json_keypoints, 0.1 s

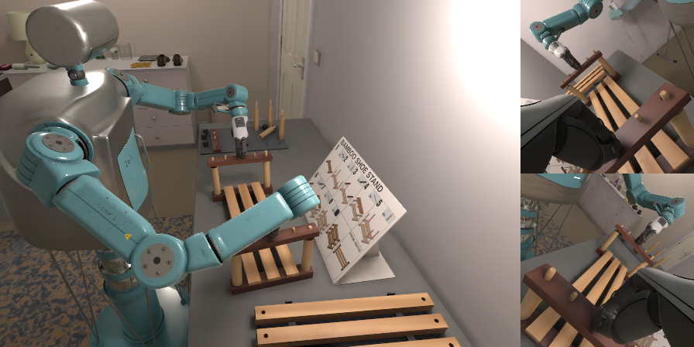R 504 -243 200, 0 0 -100, -14 99 0, 0, tips 15 40 124, 21 47 124, 4 54 125. L 457 189 199, 0 -1 -100, -11 99 -1, 0, tips 14 -43 123, 22 -47 125, 4 -52 125. Base. Camera 389 -803 767, 12 82 -55, 99 -14 0
{"right": {"points": [504.1, -243.2, 320.2, 505.8, -253.3, 200.2, 503.0, -233.5, 200.2], "thumb": [15.1, 40.4, 124.1], "index": [20.7, 46.6, 124.2], "middle": [3.8, 54.2, 124.9]}, "left": {"points": [457.1, 190.0, 318.7, 456.1, 199.2, 198.7, 458.2, 179.3, 198.8], "thumb": [14.3, -42.9, 123.0], "index": [21.5, -47.2, 124.6], "middle": [4.2, -52.0, 124.9]}, "base": [0.0, 0.0, 0.000]}

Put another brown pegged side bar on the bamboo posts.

{"right": {"points": [506.8, -243.0, 307.2, 506.9, -253.8, 187.3, 504.2, -234.0, 187.2], "thumb": [16.2, 51.6, 120.4], "index": [20.1, 41.3, 121.9], "middle": [4.3, 49.5, 123.2]}, "left": {"points": [460.8, 190.0, 307.9, 459.3, 199.7, 187.9, 461.4, 179.8, 188.0], "thumb": [16.3, -50.9, 120.0], "index": [20.4, -40.4, 122.0], "middle": [4.0, -49.0, 122.9]}, "base": [0.1, 0.2, 0.000]}
